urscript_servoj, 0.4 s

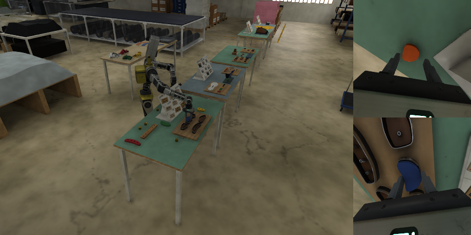R joints 76 84 -97 64 -82 70 -71, 341 -636 72, 0 0 -100, -76 65 0, 45. L joints 76 2 -100 98 -105 81 87, 319 -70 57, 0 0 -100, -19 -98 0, 62. Torso joints 486. Base. Camera -250 -2461 1313, 21 81 -54, 97 -24 1
servoj([1.3182, 1.4747, -1.6922, 1.1197, -1.4249, 1.2273, -1.2442]) # right
rq_move(151) # right
servoj([1.3259, 0.0389, -1.7501, 1.7023, -1.8408, 1.4216, 1.5147]) # left
rq_move(112) # left
set_torso([0.486])
set_base([0.000, 0.000, 0.0000])

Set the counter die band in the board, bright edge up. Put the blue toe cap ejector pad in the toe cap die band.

servoj([1.2836, 1.4548, -1.7052, 1.0959, -1.4006, 1.1854, -1.2555]) # right
rq_move(164) # right
set_base([0.000, 0.000, -0.0002])
